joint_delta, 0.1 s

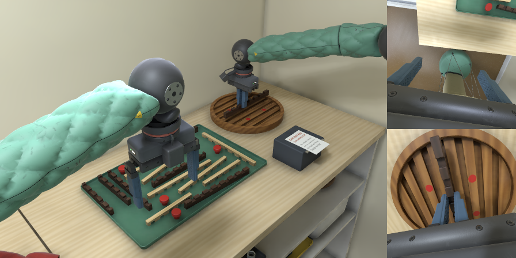R joints 107 41 -124 68 -69 74 -76, 964 -433 62, 0 0 -100, 99 12 0, 11. L joints 113 55 -86 134 -65 97 -99, 507 181 298, 0 0 -100, 0 -100 0, 110. Torso joints 609. Camera 32 442 769, 69 -48 -54, -59 -81 -4

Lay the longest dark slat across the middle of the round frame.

R500499500501500501501489
